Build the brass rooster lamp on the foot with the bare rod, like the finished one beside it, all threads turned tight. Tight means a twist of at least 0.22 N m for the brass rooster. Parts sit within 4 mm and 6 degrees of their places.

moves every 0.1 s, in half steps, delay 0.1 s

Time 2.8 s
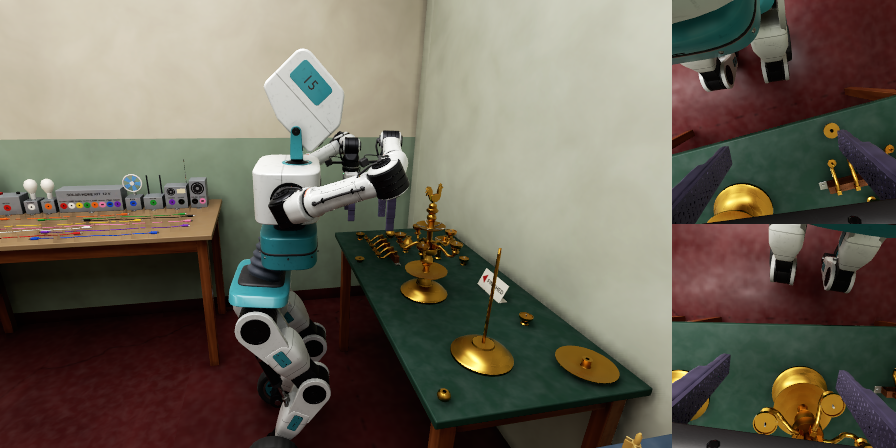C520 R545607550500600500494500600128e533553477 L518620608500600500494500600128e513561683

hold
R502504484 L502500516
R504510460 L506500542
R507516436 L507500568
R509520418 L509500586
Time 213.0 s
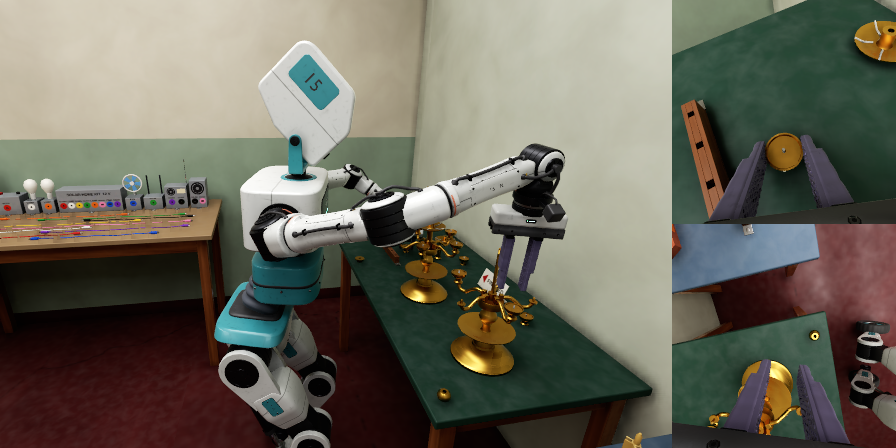C520 R595599429501600508402499518032e524556411 L590679669512577563598500480042e518589640

L502460498500502500500
L512436488500504500500
L522418480500508500500
L532408470500512500500
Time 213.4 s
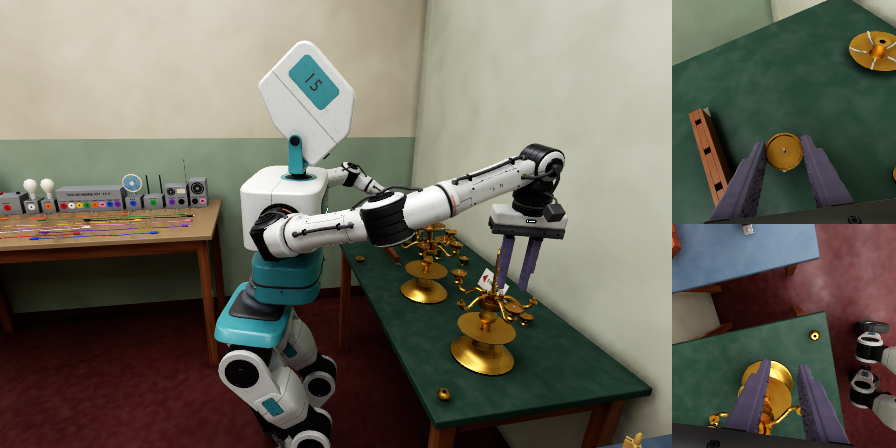C520 R595599429501600508402499518032e524556411 L592669667514577563597500478042e516585642

L540406462500514500500
L546408454500516500500
L548412450500518500500e516468488
L550414446500520500500
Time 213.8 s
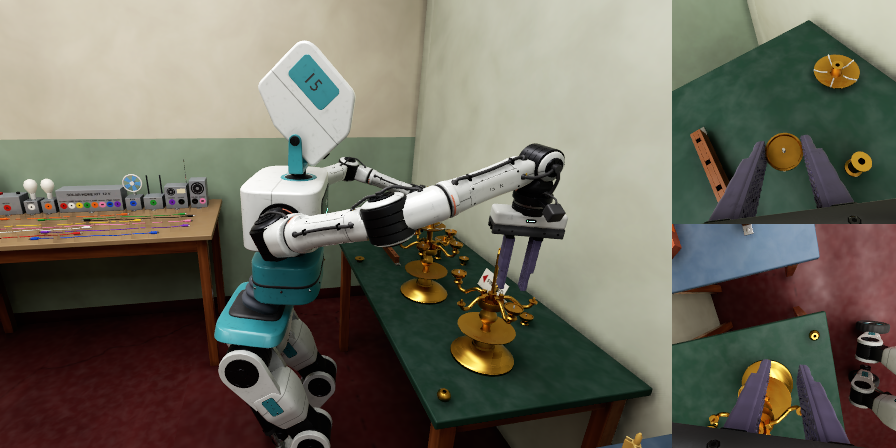C520 R595599429501600508402499518032e524556411 L601649658521577560594500467042e517579641

L550416444502522500500
L552420440500522500500
L553424436500522500500
L555426432500522500500
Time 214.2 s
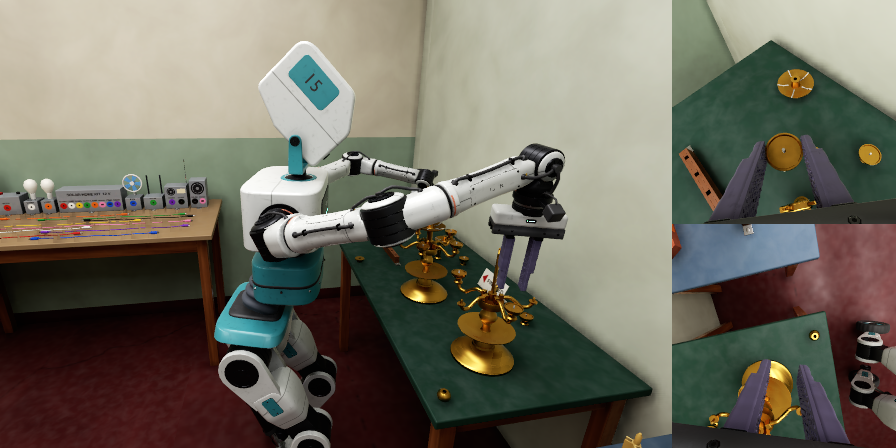C520 R595599429501600508402499518032e524556411 L612631646531577556588500452042e523573636

L555430430500524498500
L555434424500526498500e530468466
L553438420500526500500
L553442416500526500500
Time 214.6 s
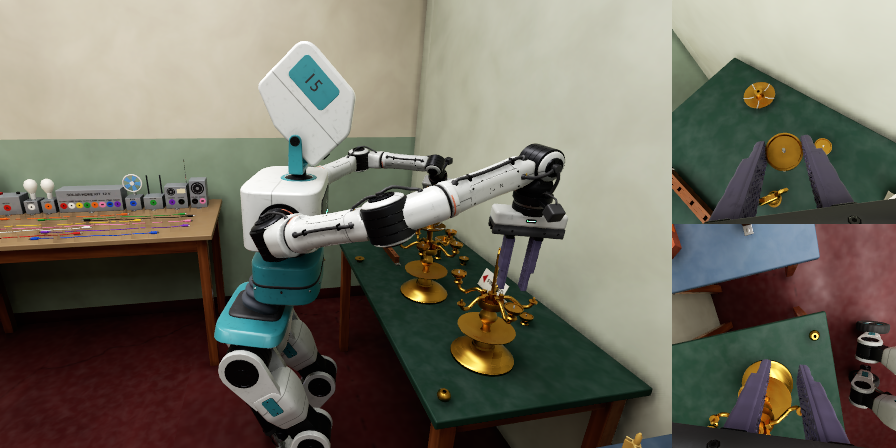C520 R595599429501600508402499518032e524556411 L623616630541577550577500437042e530567629

L551448412500526498500
L547458406500528498500
L543464400500530498500
L539474394500530500500e528484452
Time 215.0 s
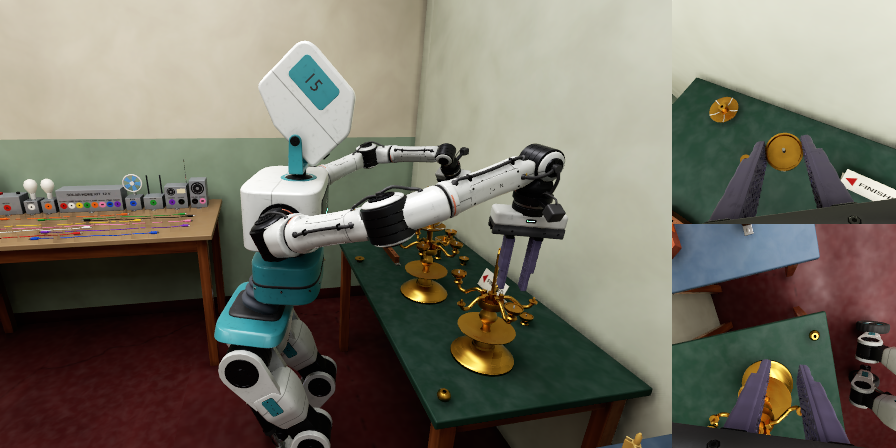C520 R595599429501600508402499518032e524556411 L634605610550577540563500422042e537563619

L533482392500528500500e524482452
L527488388500528498500
L521494386500530498500
L515504386500528500500
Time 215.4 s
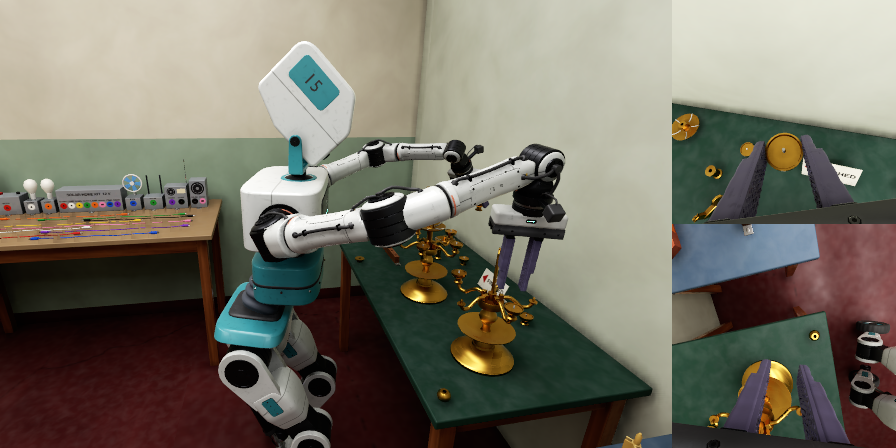C520 R595599429501600508402499518032e524556411 L641601586558576529545500411042e542561609

L511510386498528500500
L505514386498528500500e516502462
L501516386500526500500e514500458
L497520388500526500500e516504456
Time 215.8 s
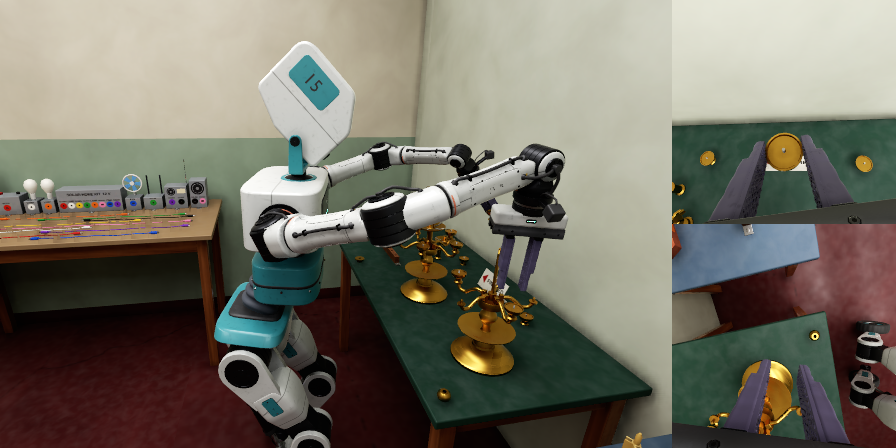C520 R595599429501600508402499518032e524556411 L642604561562577516525500403042e546561599

L495524388500526500500
L491526388498526500500
L489526390498524500500
L487530392500524500500
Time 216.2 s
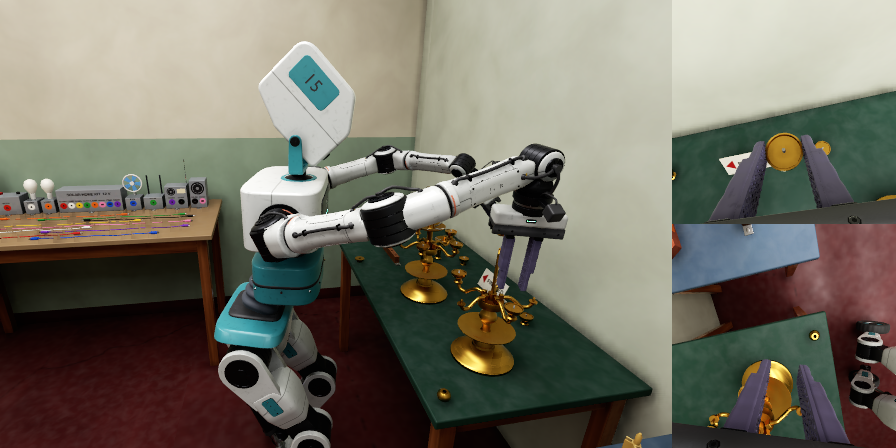C520 R595599429501600508402499518032e524556411 L641609537564577504506500400042e550564590

L485530392500524498500e510512452
L483532392500524498500e508512450
L481532398500522500500e506514448
L483528416500518500500
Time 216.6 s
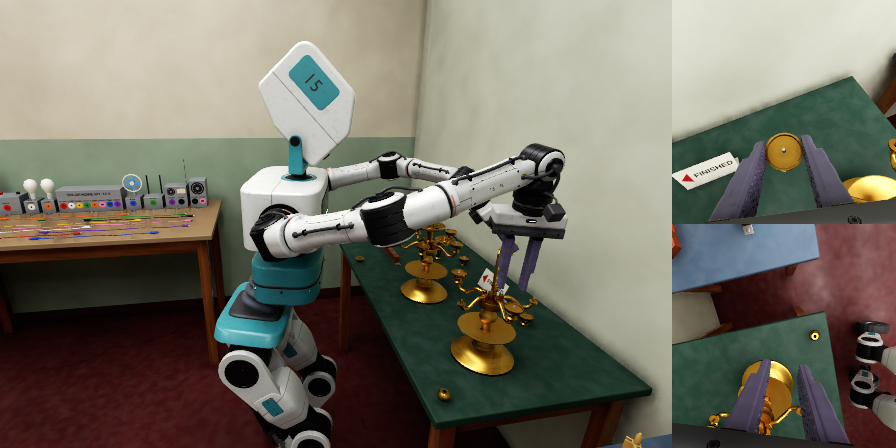C520 R595599429501600508402499518032e524556411 L637616513564576493488500401042e552567578

L487520438498514500500
L494510466498508500500
L498504490
hold
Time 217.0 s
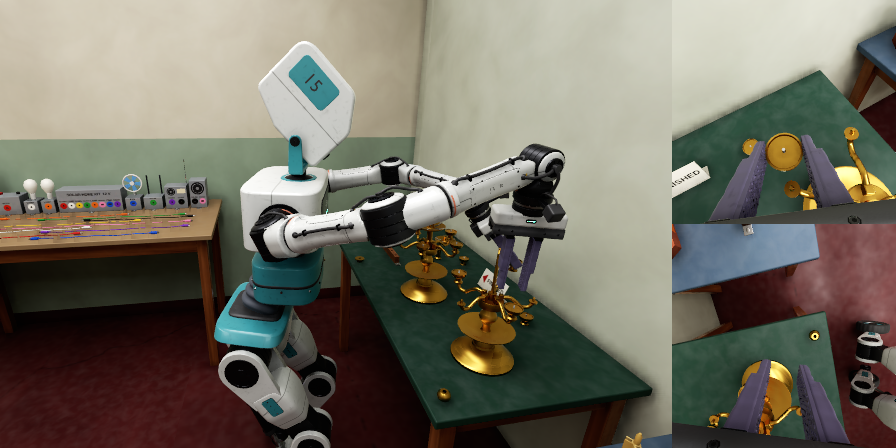C520 R595599429501600508402499518032e524556411 L635620502563577487480500402042e552569573

hold
hold
hold
L476504506498500502500
L456512512
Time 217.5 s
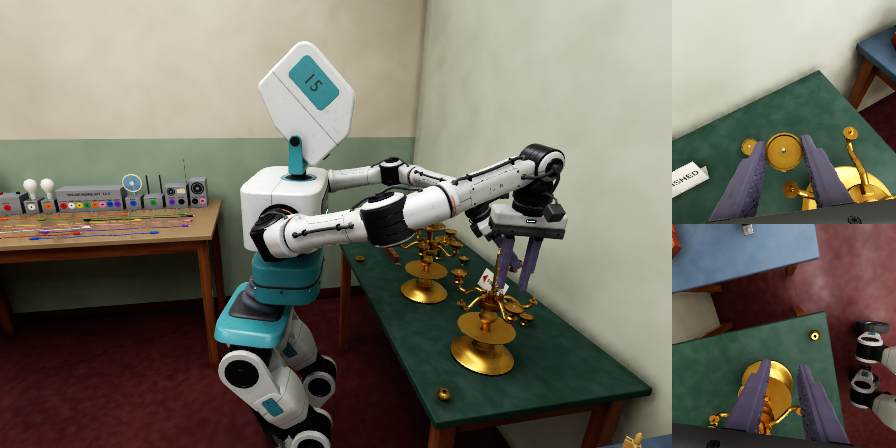C520 R595599429501600508402499518032e524556411 L635620502563577487480500402042e552569575

L460518510498500502500
L474524506
L488524502
L496520500
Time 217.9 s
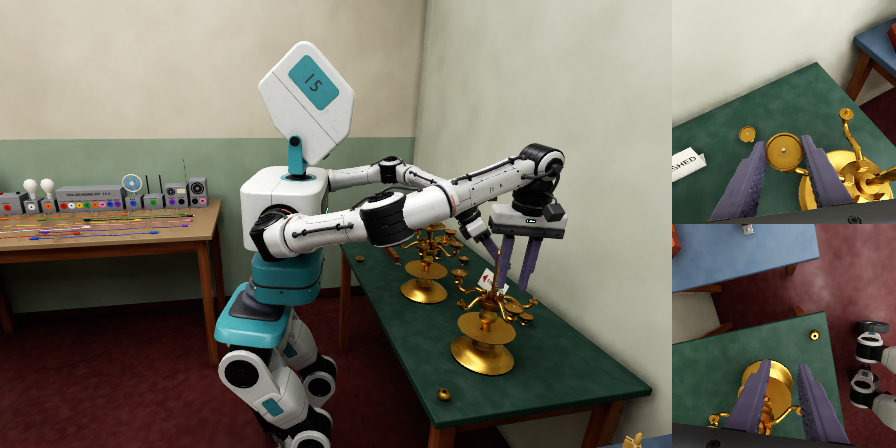C520 R595599429501600508402499518032e524556411 L627624504562577486480498402042e552570581

L500516500
L500516500
L500516500
L500514500
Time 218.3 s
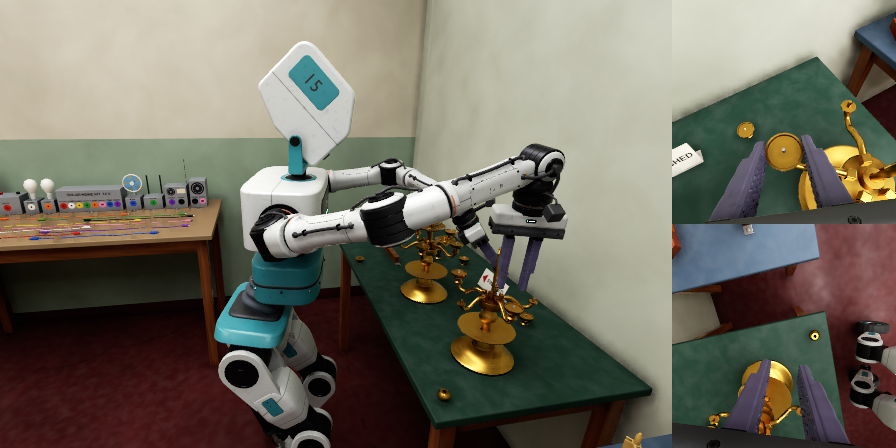C520 R595599429501600508402499518032e524556411 L627628504562577486480498402042e552572580

hold
hold
L500500500
hold
L500500500498500500526
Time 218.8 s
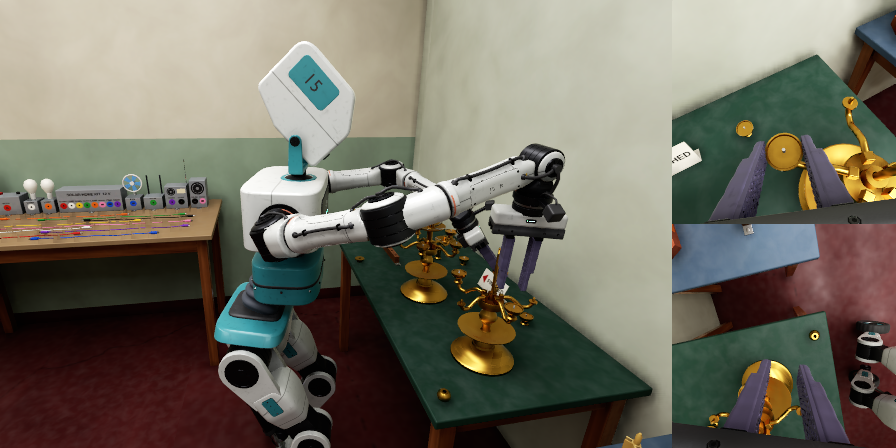C520 R595599429501600508402499518032e524556411 L627629504562577486480498402042e552573581

hold
L500500500500500500500
hold
hold
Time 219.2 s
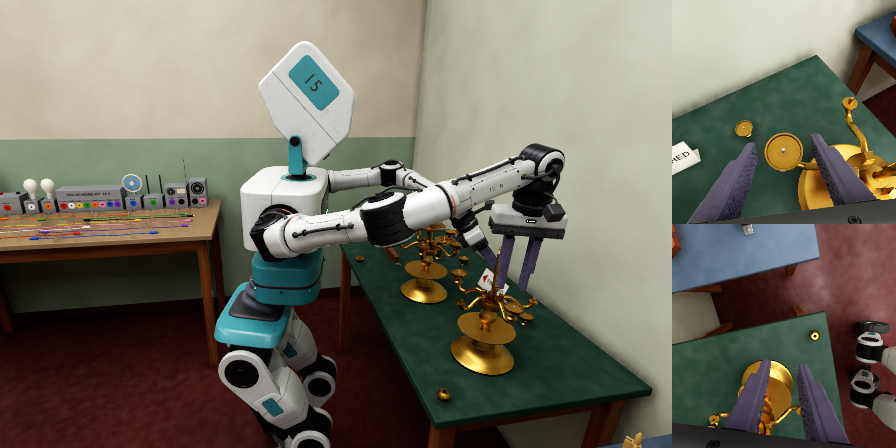C520 R595599429501600508402499518032e524556411 L627629504562577486480498402068e552573581

hold
L500496500
L498482500
L494464506500500500486
L492446522e492464522
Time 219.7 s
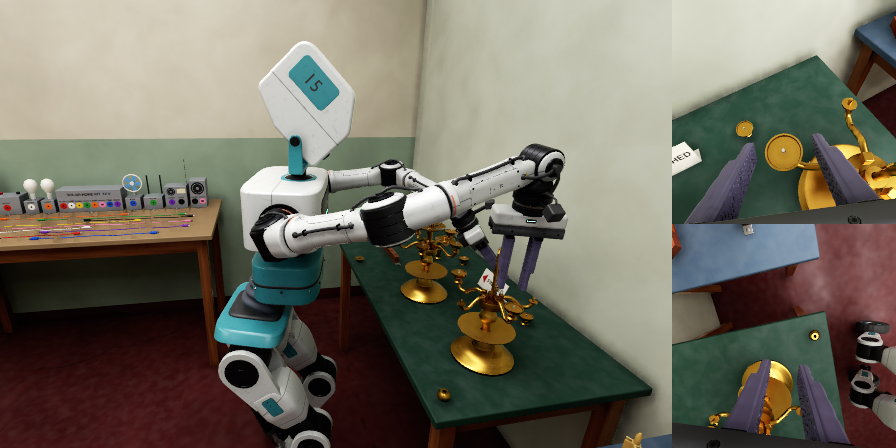C520 R595599429501600508402499518032e524556411 L627627504562577485480498402068e552571582

L496436542500498502500
L505438566502494502500
L519450586502492504500
L529462598500492504500
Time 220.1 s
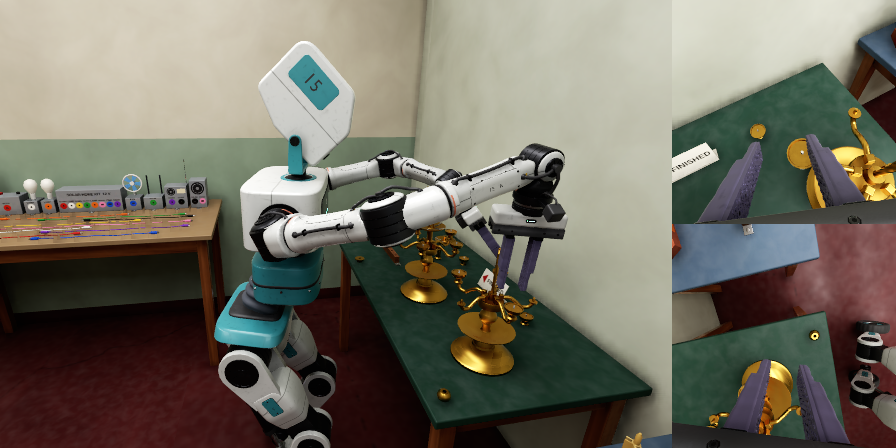C520 R595599429501600508402499518032e524556411 L627614515562578488483498401054e549564591

L533474604500490504500
L533480606502490502500
L535484606502490502500e484496544
L533488608502488504500e484498540
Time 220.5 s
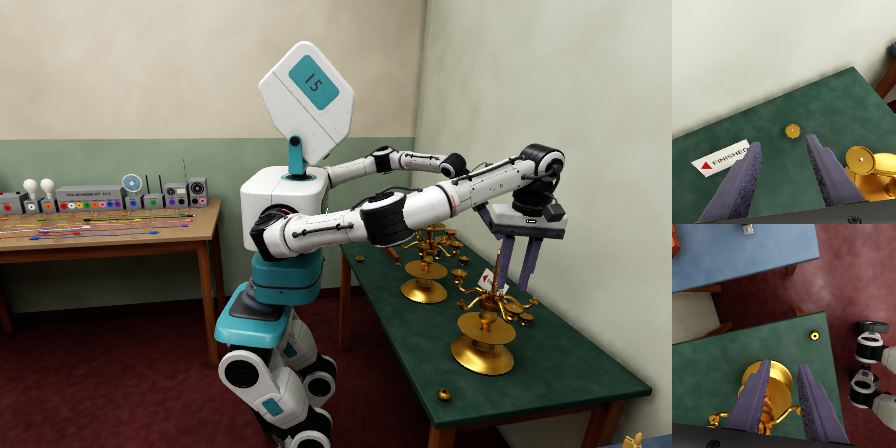C520 R595599429501600508402499518032e524556411 L634608537561579492490498401054e546564602

L531490608500488504500e484500538
L525494610500488502500
L521494612502486502500
L517496612502484502500
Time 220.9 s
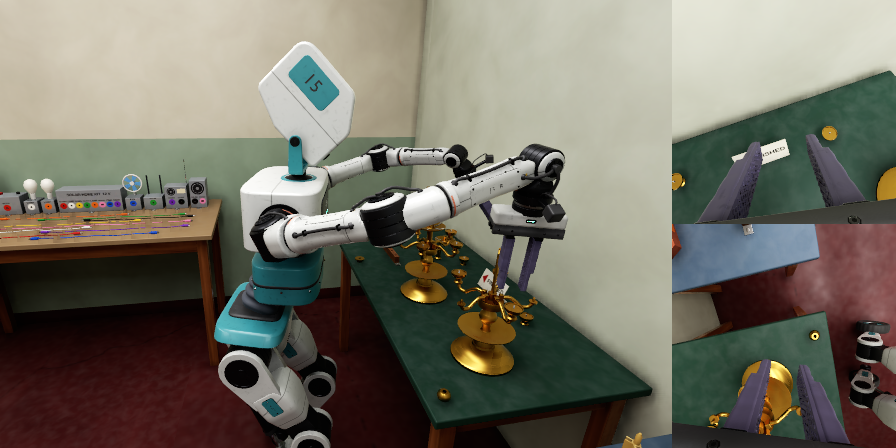C520 R595599429501600508402499518032e524556411 L640606562559581498499498400054e542564611

L511500612500484502500
L503506614500484500500e478504542
L495512614502482500500e474506544
L487520610502480498500e470512548
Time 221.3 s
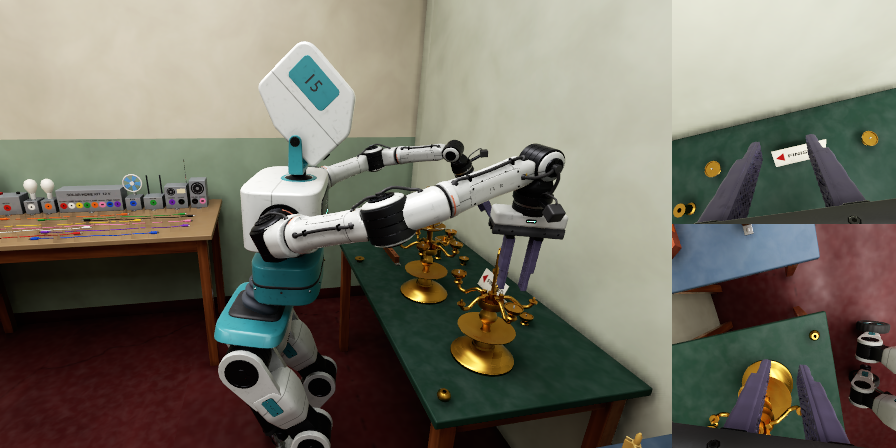C520 R595599429501600508402499518032e524556411 L642607586558581505511498401054e537566620

L481532606502480498500e466518550
L477544602502480496500e460520552
L471552596502480496500
L467560590502480496500
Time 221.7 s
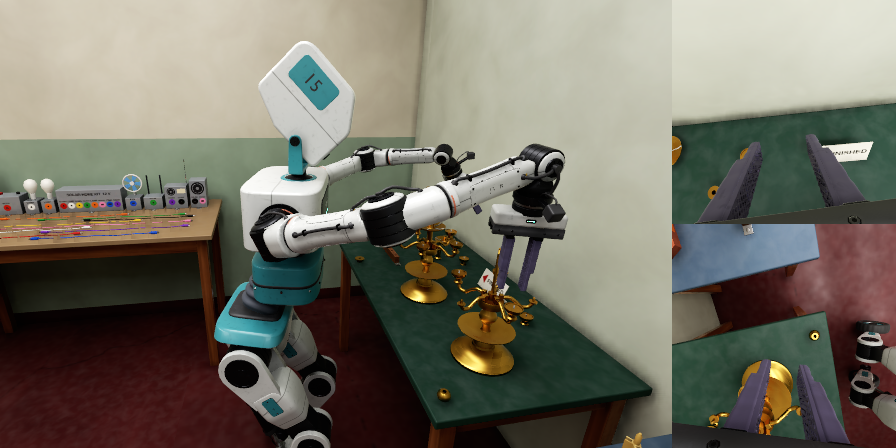C520 R595599429501600508402499518032e524556411 L638614609558580515526499403054e529570631

L467568584502480494500
L465574580504482494500
L463576576504482492500
L463578572504482492500
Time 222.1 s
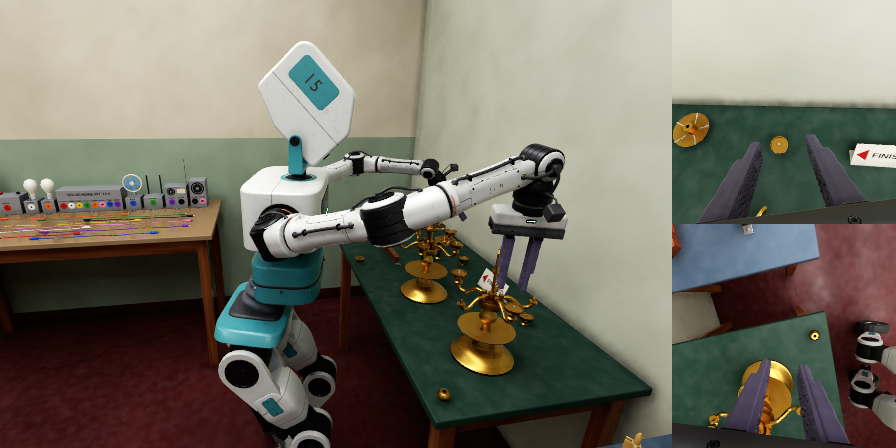C520 R595599429501600508402499518032e524556411 L630629627559577525539500408054e519578640

L463582568504482494500
L465584562504482494500
L466582558504484494500
L474572544504488494500
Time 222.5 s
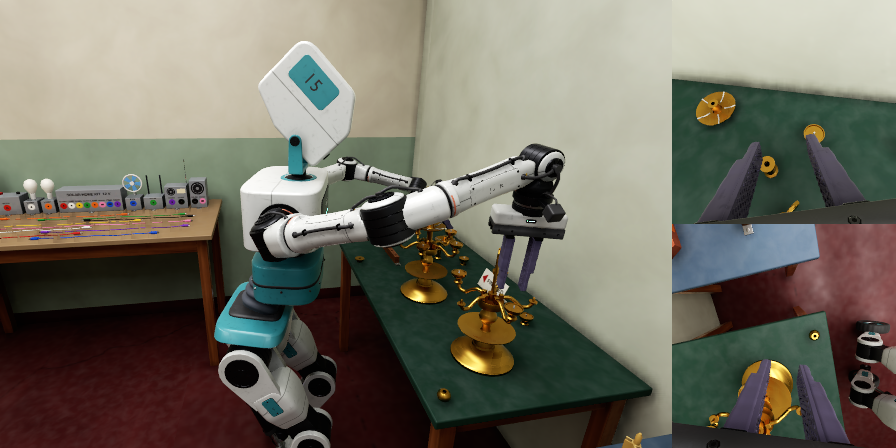C520 R595599429501600508402499518032e524556411 L622647642559573535551500414054e513584644

L484556526502494496500e498512502
L492532512e500502500
L498508504500498500500
hold
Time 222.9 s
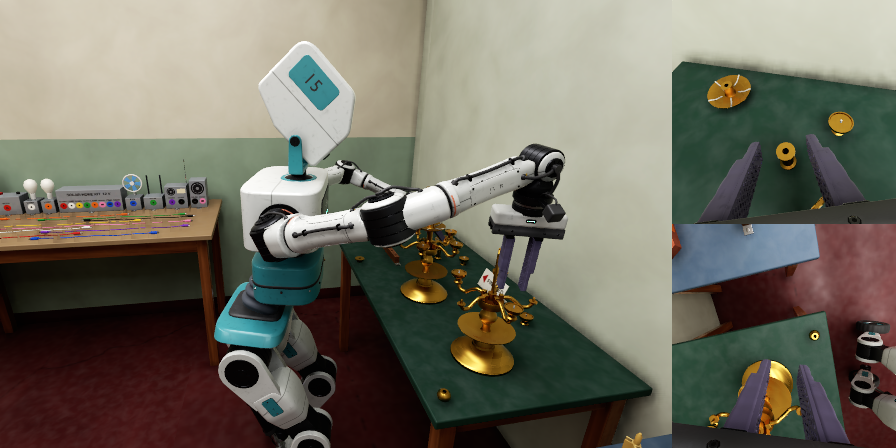C520 R595599429501600508402499518032e524556411 L619657647559571538555500416054e512585644

hold
L508524506
L516550512
L520562514
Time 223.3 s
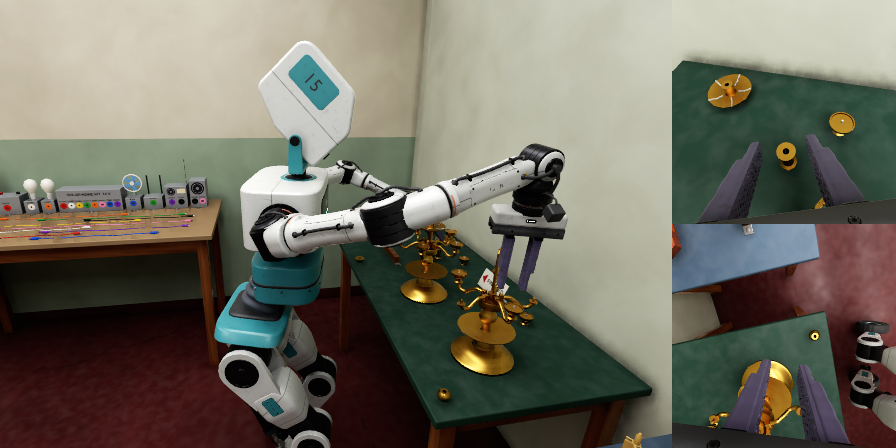C520 R595599429501600508402499518032e524556411 L620661648559571539555500417054e515587643

L520558512
L514546508
L510532506
L504516504
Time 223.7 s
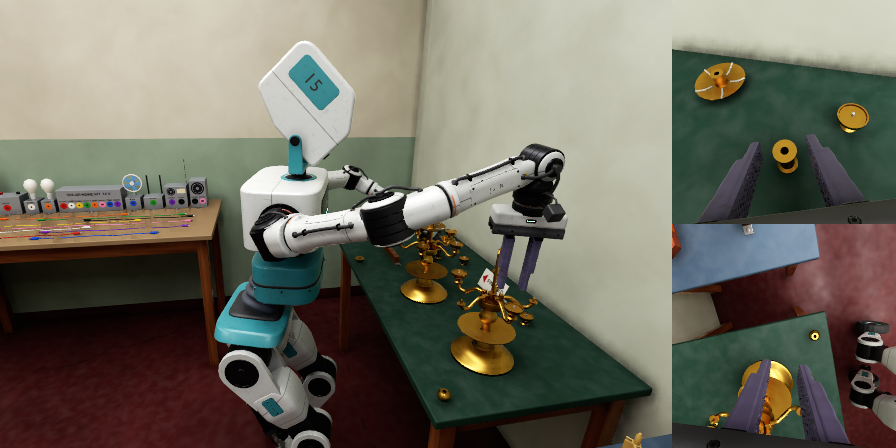C520 R595599429501600508402499518032e524556411 L624672650559571539555500417054e519591639

hold
L500500500
L500500500500500500460
L500500500500500500460
L500500500500500500460
hold
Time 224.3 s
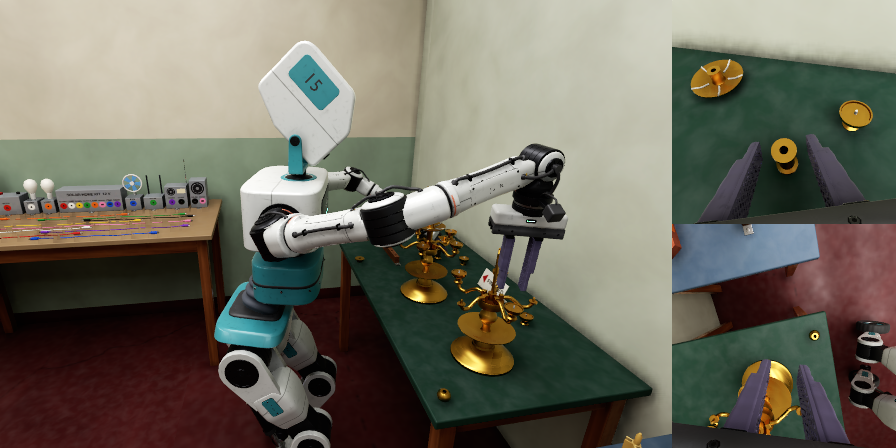C520 R595599429501600508402499518032e524556411 L624673650559571539555500417054e519591639

hold
L500500500500500500465
hold
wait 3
L500482500
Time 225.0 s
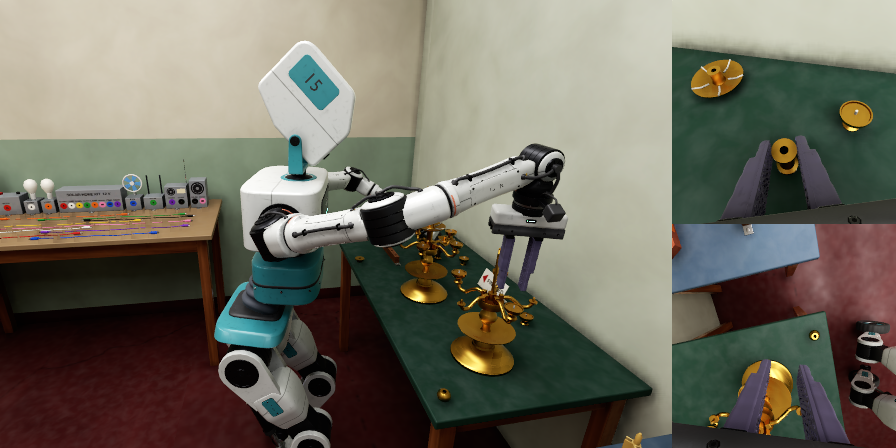C520 R595599429501600508402499518032e524556411 L624673650559571539555500417029e519591639

L502462496500502500500
L512436486500506500500
L522420472500508500500
L532412458500512500500e506468498
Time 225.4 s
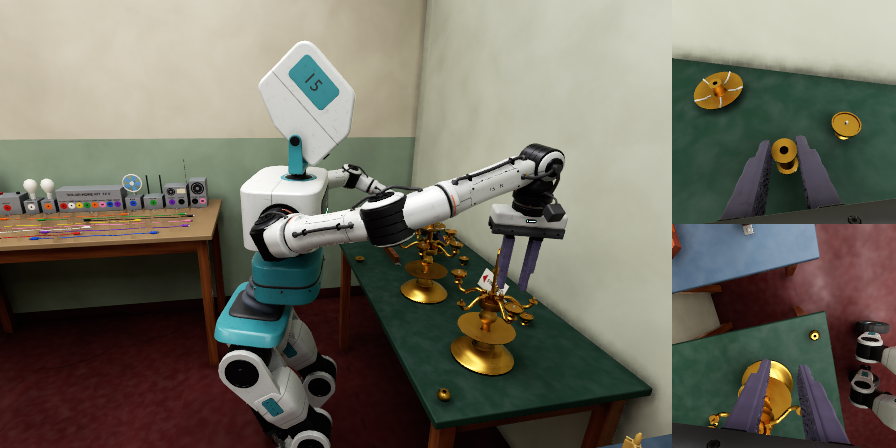C520 R595599429501600508402499518032e524556411 L627661647560571537552500415029e518587641

L536414448500516500500e512468494
L540416440500520500500e514472488
L541418434500520498500e520476486
L541420428500522498500
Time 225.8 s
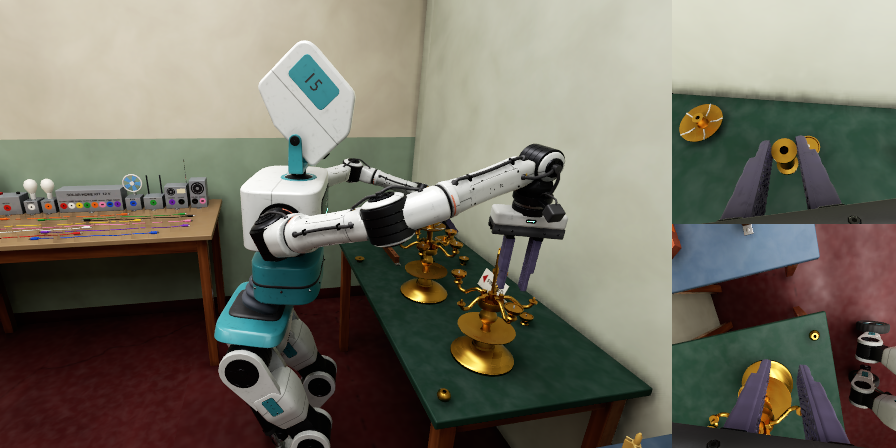C520 R595599429501600508402499518032e524556411 L635643635565571528540500408029e521581638

L539424426500522500500
L537426424500522500500
L535428420500522498500
L531430416500524498500
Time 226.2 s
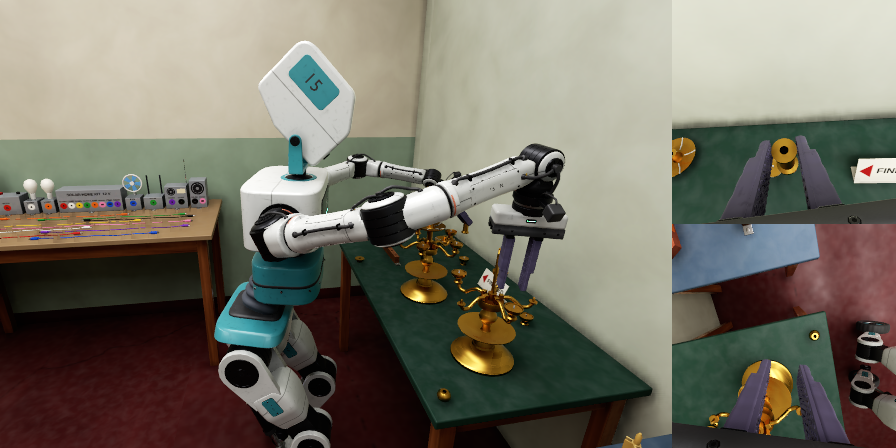C520 R595599429501600508402499518032e524556411 L643627618568571517524500403029e527576634

L525432414500524500500
L521434412500524500500e524470470
L515436406500524498500
L509440404500524498500
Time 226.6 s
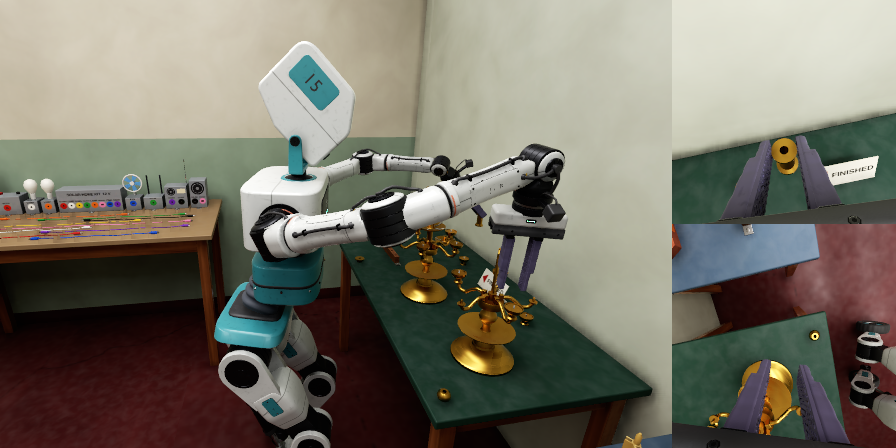C520 R595599429501600508402499518032e524556411 L648612599571571504506500400029e532570627

L503444402500524500500
L497450400500522500500
L491452398500520500500e518474468
L485458396500518500500e516474468
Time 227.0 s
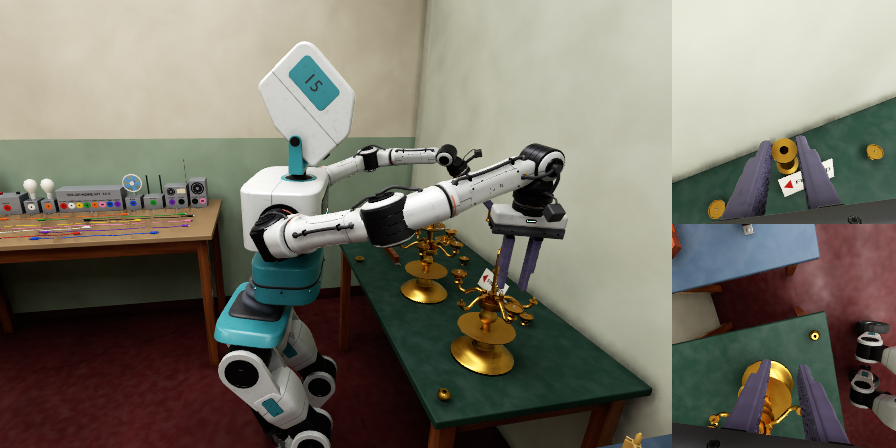C520 R595599429501600508402499518032e524556411 L647601577570571493489500401029e537566621

L483462396500518500500e516478466
L479468396498516500500e516484466
L477470396498516500500e516480462
L473472396500514500500
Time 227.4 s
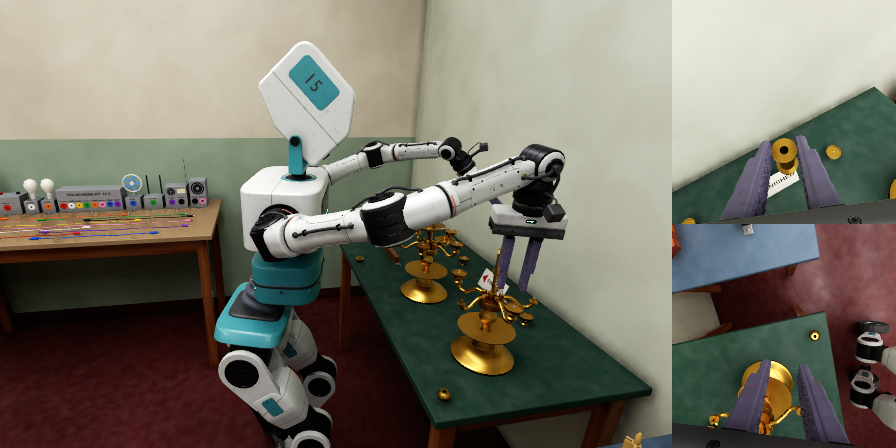C520 R595599429501600508402499518032e524556411 L643594554569571484477500403029e540561613

L473474396500514500500
L471478396500512498500
L469478396500510498500
L467480396500510500500e512478446
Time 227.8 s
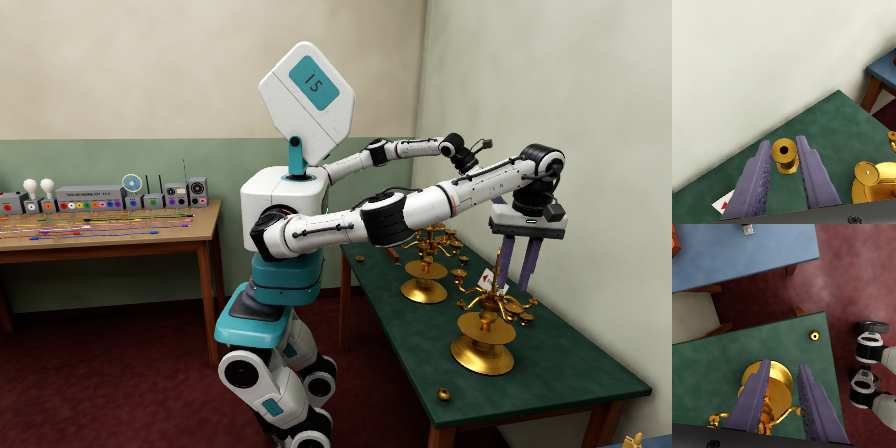C520 R595599429501600508402499518032e524556411 L636589531567571478469501405029e544558602

L467482396498510500500e510476444
L467484396498510500500
L467484396500510500500
L465484398500508500500
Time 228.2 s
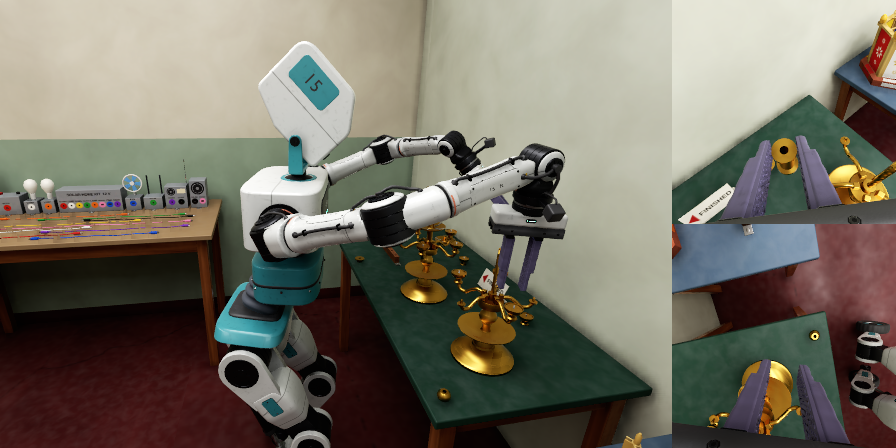C520 R595599429501600508402499518032e524556411 L629585508565571473461500408029e546553589

L463486398500508500500
L465488398500508498500e499484426
L467490402498506498500e495484426
L471492418498504500500
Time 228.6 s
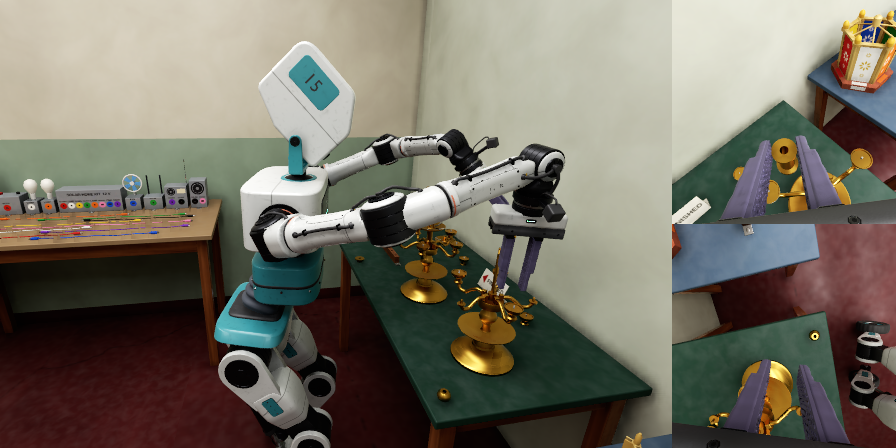C520 R595599429501600508402499518032e524556411 L621583486564571470457500410029e546550573

L478492440500504500500
L488496470
L496498492
hold
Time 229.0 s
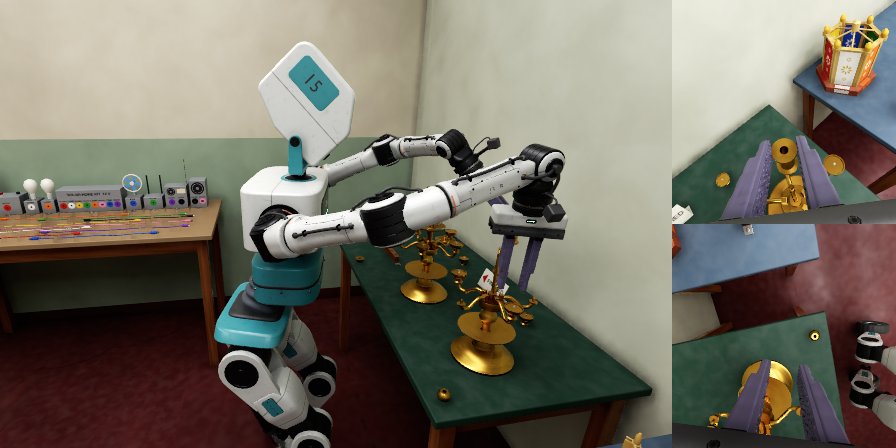C520 R595599429501600508402499518032e524556411 L618582478563571469455500411029e545550566

hold
L484504506
L470506514
L472510516
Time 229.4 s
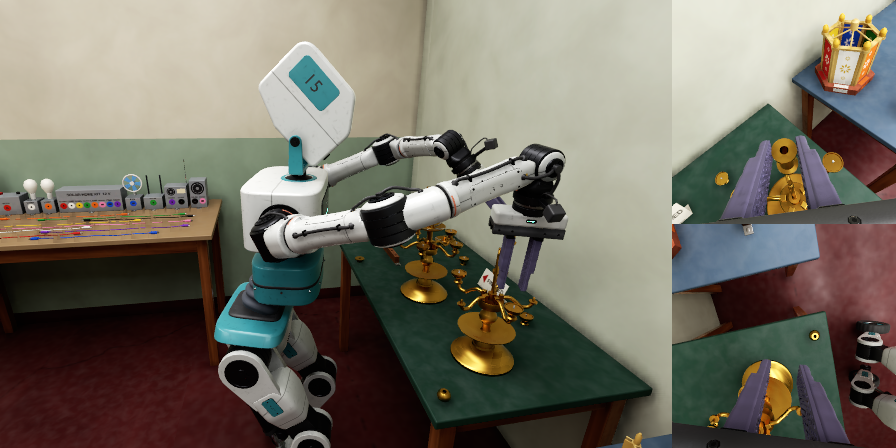C520 R595599429501600508402499518032e524556411 L615583479564570469455500411029e545550569

L480514512
L490516504
L496514502
L500516500
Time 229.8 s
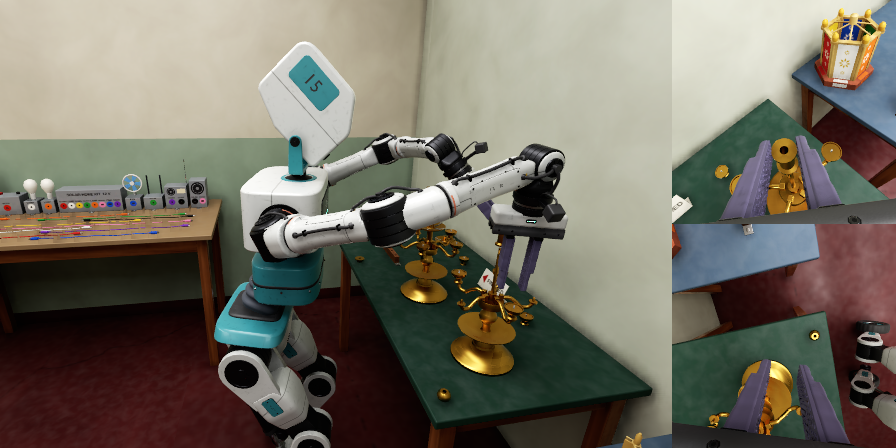C520 R595599429501600508402499518032e524556411 L612586481563571469455500411029e546550572

L500516500
L500520500
L500528500
L500548500e508516506
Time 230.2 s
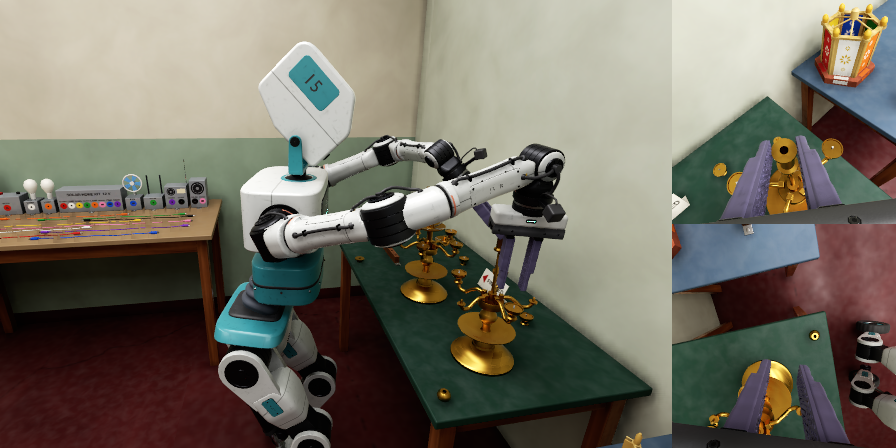C520 R595599429501600508402499518032e524556411 L612591481563571469455500410029e547552573

L500570500e510522508
L500586500e512530508
L498592500e514538506
L498586500e512536502
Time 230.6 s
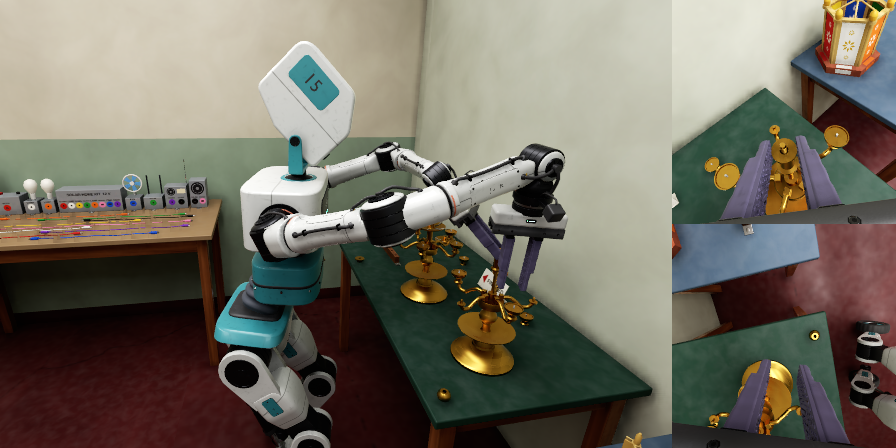C520 R595599429501600508402499518032e524556411 L612608481563571468455500411029e549559574

L500572502
L500550502
L500530500500500500525
L500514500
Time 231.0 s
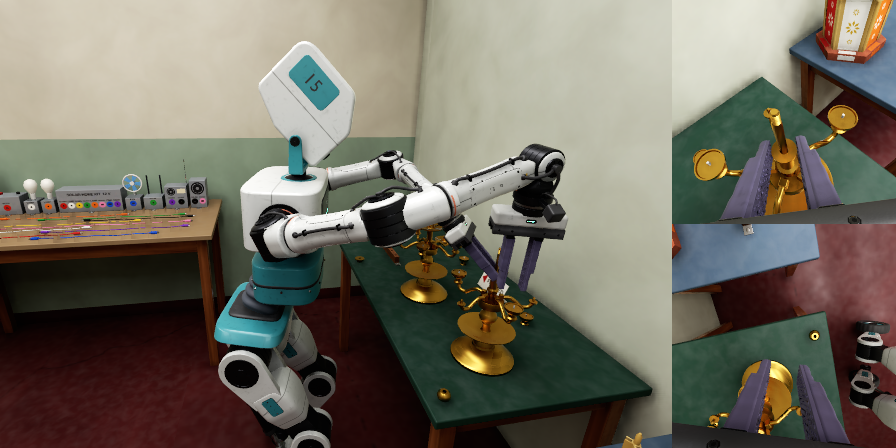C520 R595599429501600508402499518032e524556411 L613620481563570468455500411029e551564574

hold
hold
hold
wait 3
L486476514
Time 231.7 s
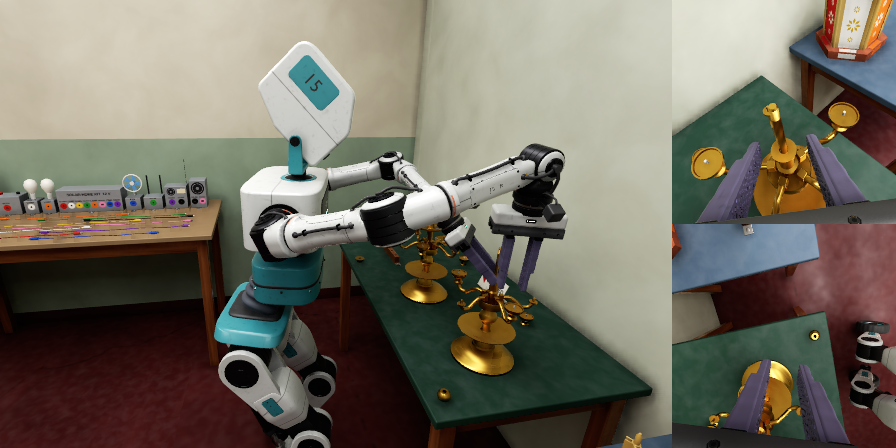C520 R595599429501600508402499518032e524556411 L612621481563571468455500411054e551564574

L472454532500498502514
L470438554502494504500
L475436572502492506500
L487438586502490506500
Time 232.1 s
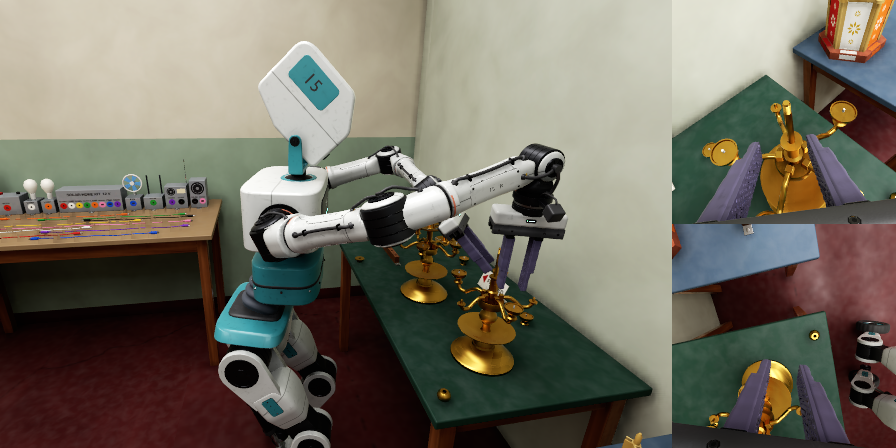C520 R595599429501600508402499518032e524556411 L607611489563572471458500409054e548557584

L497444596504488506500e473464566
L505452600504488508500
L509458600504488510500
L515464602504486510500
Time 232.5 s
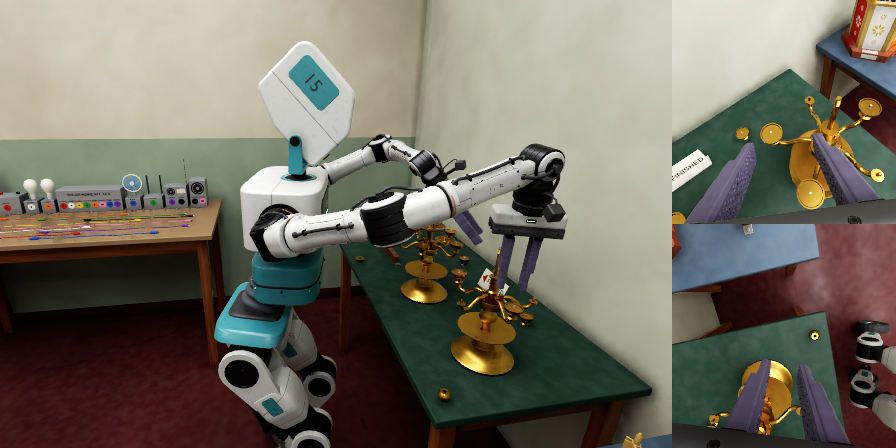C520 R595599429501600508402499518032e524556411 L607599510562575477465500406068e543552599

L521468604504486508500
L525474604504486508500
L525478604502486508500e476498546
L527484604502486508500e476498542
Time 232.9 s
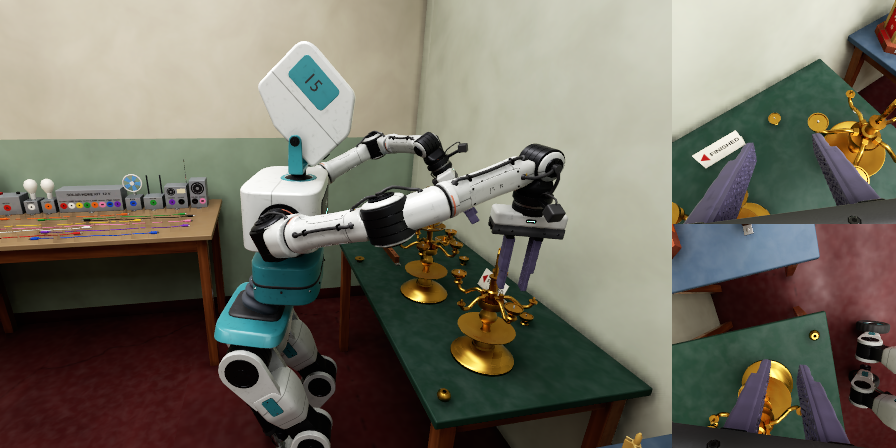C520 R595599429501600508402499518032e524556411 L611593533559580485475500403068e538552610

L531488606502488508500e480504536
L533494606502488508500
L535500604502488508500
L535508602502488508500
